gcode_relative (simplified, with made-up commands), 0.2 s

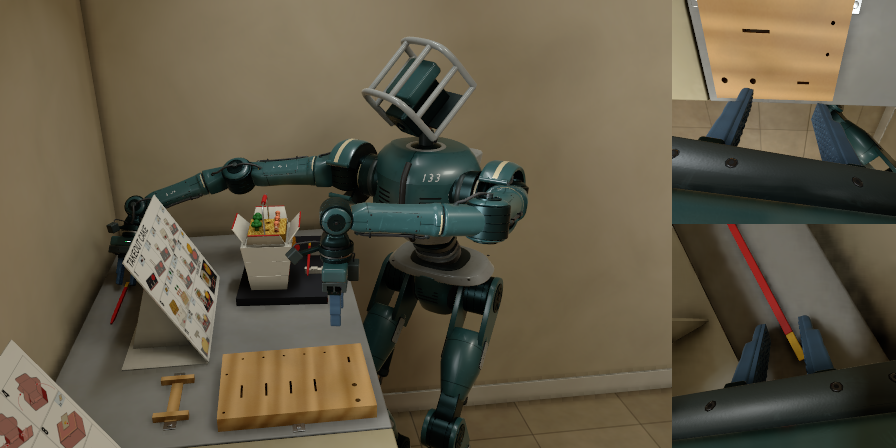R 494 -676 26, 53 22 -82, 38 -92 0, 30. L 539 56 175, 0 -1 -100, -88 -48 0, 60. Base. Camera 1478 689 836, -77 -51 -38, -55 83 -2

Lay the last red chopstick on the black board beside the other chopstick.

T1 G91 G1 X4.0 Y1.2 Z-7.7
